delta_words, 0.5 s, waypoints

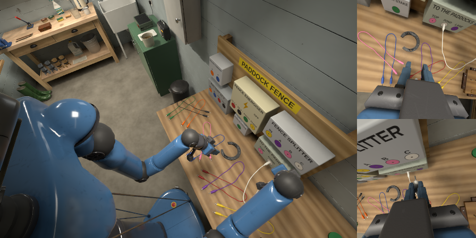R 333 758 178, 37 87 34, 41 17 -89, 11. L 65 800 326, 49 87 10, 43 -14 -89, 30. Base. Camera 1024, -13 83 55, 99 15 0

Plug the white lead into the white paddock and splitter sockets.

R right 23 up 1 away 9 tipaway 0 close 11 L right 0 B500500500
